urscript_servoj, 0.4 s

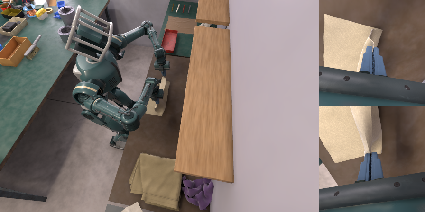R joints 100 26 -101 112 86 -80 -3, 415 -52 898, 17 0 -99, 99 -1 17, 2. L joints 89 56 -89 121 81 -86 -23, 421 209 898, 17 0 -98, 98 1 17, 2. Torso joints 327. Base. Camera 543 -713 1929, -9 52 -85, 99 17 0
servoj([1.7453, 0.4501, -1.7548, 1.9531, 1.5094, -1.4004, -0.0540]) # right
rq_move(250) # right
servoj([1.5599, 0.9694, -1.5564, 2.1124, 1.4085, -1.5091, -0.4090]) # left
rq_move(251) # left
set_torso([0.327])
set_base([0.000, 0.000, 0.0000])

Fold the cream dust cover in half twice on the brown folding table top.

servoj([1.7247, 0.4452, -1.7691, 2.0494, 1.4656, -1.3951, 0.0524]) # right
rq_move(246) # right
servoj([1.5313, 1.0337, -1.5657, 2.2232, 1.3743, -1.4989, -0.3600]) # left
rq_move(246) # left
set_base([0.000, 0.000, 0.0001])
